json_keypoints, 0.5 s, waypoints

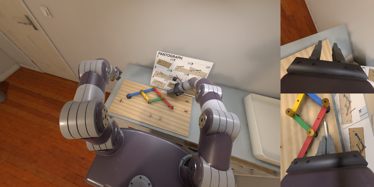R 573 -31 56, 2 58 -82, 100 -3 0, 6. L 512 387 177, 56 24 -79, 77 -50 39, 36. Base. Head 19 57. Camera 10 24 840, 51 18 -84, 33 -95 0
{"right": {"points": [571.4, -99.9, 153.7, 560.3, -30.4, 55.6, 586.1, -31.1, 55.6]}, "left": {"points": [445.1, 358.0, 271.4, 534.0, 373.2, 187.5, 490.9, 401.1, 165.5]}, "base": [0.0, 0.0, 0.000], "head": [0.332, 0.996]}

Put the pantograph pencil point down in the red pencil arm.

{"right": {"points": [571.8, -99.7, 182.6, 563.1, -30.4, 84.5, 583.1, -30.9, 84.5]}, "left": {"points": [444.7, 358.1, 271.5, 533.8, 373.4, 187.7, 490.7, 401.3, 165.6]}, "base": [0.1, 0.1, 0.000]}
